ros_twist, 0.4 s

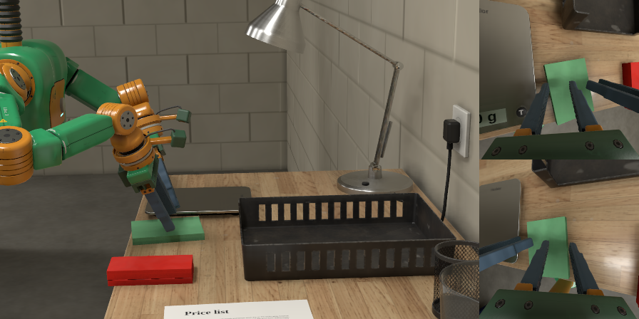R 354 -167 50, 32 34 -88, -3 -93 -37, 37. L 357 -81 49, 33 -33 -88, 1 -94 35, 36. Camera 457 -1525 504, 2 97 -25, 100 -3 -2

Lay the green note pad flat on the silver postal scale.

right_twist: {linear: {x: -0.003, y: -0.003, z: 0.000}, angular: {x: 0.00, y: 0.00, z: 0.00}}
right_gripper: {position: 0.037}
left_twist: {linear: {x: -0.004, y: -0.004, z: 0.000}, angular: {x: 0.00, y: 0.00, z: 0.00}}
left_gripper: {position: 0.036}
